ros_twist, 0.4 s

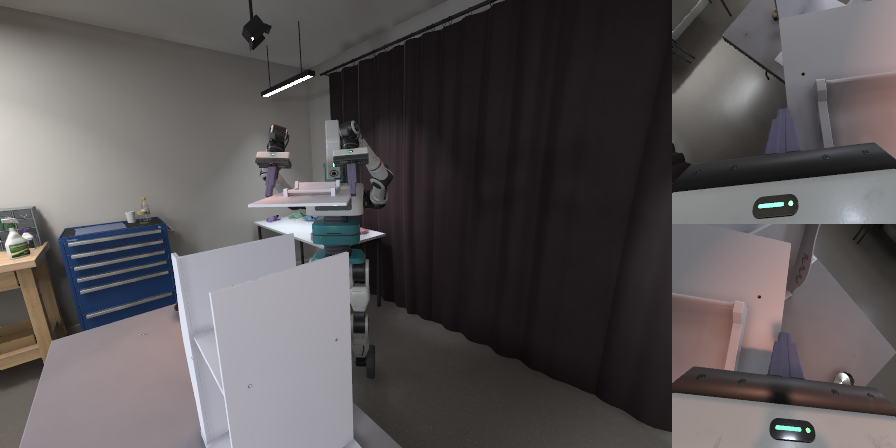R 649 -163 592, 49 -4 -87, 0 -100 5, 0. L 642 149 593, 49 7 -87, 6 -100 -5, 0. Base. Camera 1644 224 703, -97 -14 -22, -13 99 -3

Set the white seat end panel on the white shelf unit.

right_twist: {linear: {x: 0.000, y: 0.000, z: 0.000}, angular: {x: 0.00, y: 0.00, z: 0.00}}
right_gripper: {position: 0.000}
left_twist: {linear: {x: 0.000, y: 0.000, z: 0.000}, angular: {x: 0.00, y: 0.00, z: 0.00}}
left_gripper: {position: 0.000}
cmd_vel: {linear: {x: 0.259, y: 0.000}, angular: {z: 0.000}}
